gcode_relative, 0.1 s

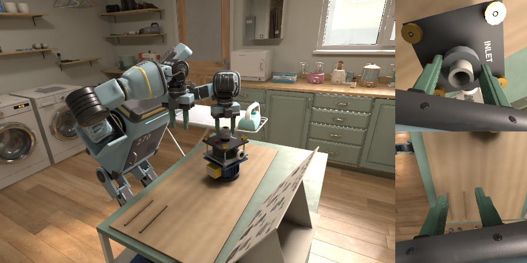R 420 -156 297, 0 0 -100, 99 16 0, 40. L 528 15 223, 0 0 -100, 73 68 0, 53. Base. Camera 931 -845 633, -49 78 -39, 86 52 -5

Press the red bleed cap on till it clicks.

T2 G91 G1 X0.0 Y0.0 Z1.0 A0.0 B-0.1 C12.5 S63.9
